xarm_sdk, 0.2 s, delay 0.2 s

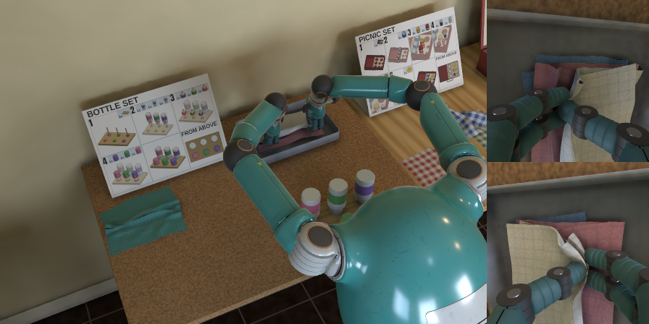R 690 -108 42, 34 -2 -94, -94 4 -34, 0, tips 0 7 141, 12 22 145, -12 22 145. L 690 62 40, 34 -2 -94, 94 -5 34, 0, tips 0 0 140, 12 -7 145, -12 -7 145. Base. Camera -562 657 1405, 64 -25 -73, -43 -90 -6
right.set_servo_cartesian([690.3, -107.6, 42.2, -160.0, -0.5, -92.5])
right.set_gripper_position(0)
right.move_thumb(0.0, 7.2, 141.0)
right.move_index(11.5, 21.8, 145.3)
right.move_middle(-11.5, 22.1, 145.4)
left.set_servo_cartesian([689.7, 61.6, 39.6, 160.0, 0.0, 87.1])
left.set_gripper_position(0)
left.move_thumb(0.0, 0.0, 140.4)
left.move_index(11.5, -6.5, 145.2)
left.move_middle(-11.5, -6.5, 145.3)
base.move(0.0, 0.0, 0.0)

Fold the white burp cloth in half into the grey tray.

right.set_servo_cartesian([685.7, -107.9, 39.7, -160.0, -0.5, -92.5])
right.move_thumb(0.0, 28.2, 124.7)
right.move_index(11.5, 0.0, 137.2)
right.move_middle(-11.5, 0.5, 137.1)
left.set_servo_cartesian([685.5, 61.9, 36.9, 160.1, 0.0, 87.1])
left.move_thumb(0.0, -19.7, 127.2)
left.move_index(11.5, 15.2, 133.1)
left.move_middle(-11.5, 15.2, 133.2)
base.move(0.0, 0.2, 0.0)
